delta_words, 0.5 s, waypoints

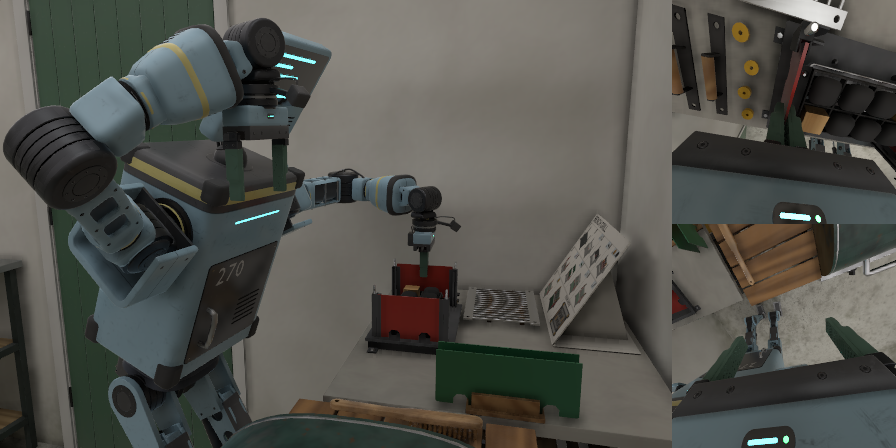R -118 90 823, 0 100 0, -41 0 -91, 110. L 242 409 1482, 0 100 0, -28 0 -96, 3. Base. Camera 532, 0 18 98, 100 2 0

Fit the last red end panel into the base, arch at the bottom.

R left 1 tipaway 0 L down 11 tipleft 1 close 3 B500500500
